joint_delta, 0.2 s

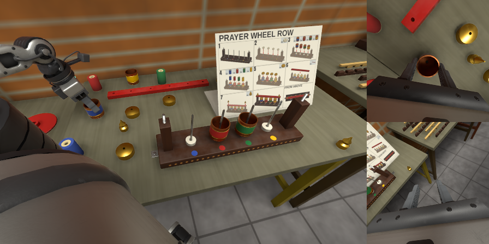R joints 88 93 -62 131 -95 71 32, 413 -339 1017, 70 10 -71, 15 -99 0, 43. L joints 93 121 -100 106 -87 71 -25, 241 569 808, 25 -4 -97, -16 -99 0, 52. Torso joints 298. Base. Head 38 47. Camera 103 50 1172, 54 43 -73, 62 -78 0

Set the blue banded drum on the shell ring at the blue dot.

R501499501499502502499500 L513503515504499527504495 T499 B500500500
